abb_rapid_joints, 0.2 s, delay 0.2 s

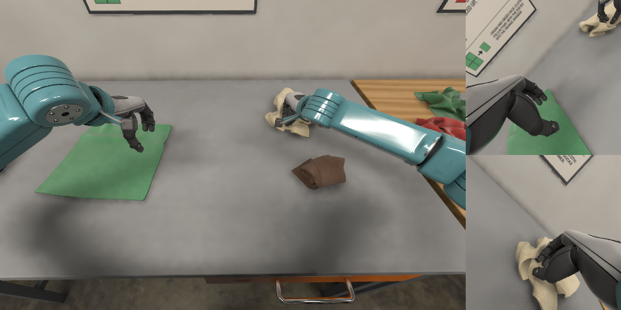R joints 81 35 -76 87 25 -58 64, 705 -175 848, 31 0 -95, 95 1 31, 13, tips 15 33 125, 21 60 126, 4 60 126. L joints 71 50 -48 124 46 -91 53, 538 213 927, 6 0 -100, -99 8 -6, 50, tips 15 -14 125, 21 -79 125, 4 -79 125. Torso joints 205. Base. Head 0 49. Camera 191 0 1255, 66 0 -75, 0 -100 0
T_ROB_R: MoveAbsJ [80.9,34.5,-76.2,87.0,24.8,-57.8,63.8], vmax, fine, tool0;
T_ROB_R: g_MoveTo 12.9;
T_ROB_R: Set_thumb [15.5,32.5,124.7];
T_ROB_R: Set_index [20.8,60.3,125.5];
T_ROB_R: Set_middle [4.2,60.5,125.5];
T_ROB_L: MoveAbsJ [70.5,49.6,-48.3,124.0,46.4,-91.0,52.6], vmax, fine, tool0;
T_ROB_L: g_MoveTo 50.2;
T_ROB_L: Set_thumb [15.5,-13.9,124.6];
T_ROB_L: Set_index [21.1,-79.0,125.2];
T_ROB_L: Set_middle [4.3,-79.3,125.2];
Set_torso [204.8];
Set_base [0.0,0.0,0.0];
Set_head [0.1,48.7];

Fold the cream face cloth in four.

T_ROB_R: MoveAbsJ [79.8,27.7,-77.4,94.3,19.6,-72.2,72.4], vmax, fine, tool0;
T_ROB_R: g_MoveTo 16.3;
T_ROB_R: Set_thumb [16.8,29.4,125.5];
T_ROB_R: Set_index [20.8,60.2,125.5];
T_ROB_R: Set_middle [4.2,60.8,125.6];
T_ROB_L: MoveAbsJ [70.5,49.6,-48.3,123.9,46.4,-90.9,52.5], vmax, fine, tool0;
T_ROB_L: g_MoveTo 50.3;
T_ROB_L: Set_thumb [15.6,-13.9,124.5];
T_ROB_L: Set_index [21.0,-79.1,125.2];
T_ROB_L: Set_middle [4.2,-79.0,125.7];
Set_base [-0.1,-0.2,0.0];
